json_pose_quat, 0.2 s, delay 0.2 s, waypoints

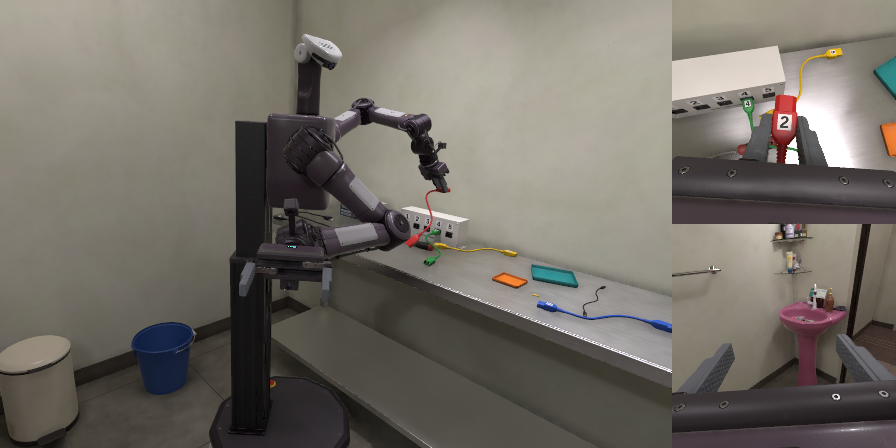R 82 -687 257, 2 -100 -7, -100 -2 2, 110. L 574 301 268, 53 30 -79, 50 -87 0, 25. Base. Camera 147 -1223 506, 1 97 -26, 100 1 6
{"right": {"position": [0.082, -0.687, 0.257], "rotation": [0.482, 0.529, -0.505, 0.482], "gripper": 0.110}, "left": {"position": [0.574, 0.301, 0.268], "rotation": [0.082, -0.915, -0.243, -0.313], "gripper": 0.025}, "base": [0.000, 0.000, 0.000]}

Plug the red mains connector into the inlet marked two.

{"right": {"position": [0.082, -0.688, 0.257], "rotation": [0.482, 0.529, -0.506, 0.483]}, "left": {"rotation": [0.081, -0.916, -0.239, -0.310], "gripper": 0.000}, "base": [-0.009, -0.012, 0.108]}
